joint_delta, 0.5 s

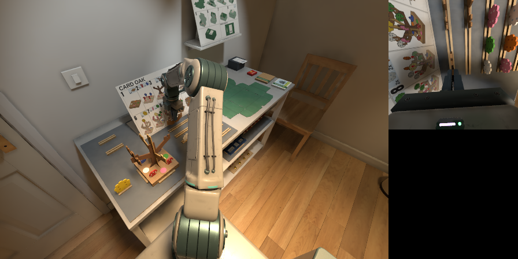R joints 52 45 31 83 -25 59 -106, 557 -318 93, 0 0 -100, -100 -1 0, 4. Torso joints 510. Base. Camera -18 92 685, 51 -50 -70, -70 -71 0

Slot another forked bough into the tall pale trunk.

R481359540616555521560497 B500500500
